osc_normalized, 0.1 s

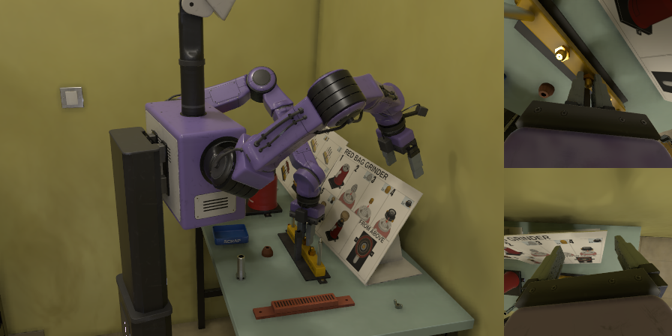R 567 -230 333, 44 1 -90, 3 -100 0, 94. L 384 -47 54, 0 0 -100, 49 -87 0, 18. Base. Camera -346 -1210 814, 40 84 -36, 91 -42 1

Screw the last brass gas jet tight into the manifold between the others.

[0.000, 0.000, 0.000, 0.000, 0.000, 0.000, -1.00, 0.000, 0.000, 0.000, 0.000, 0.000, -0.319, 0.99, 0.000, 0.000, 0.000]
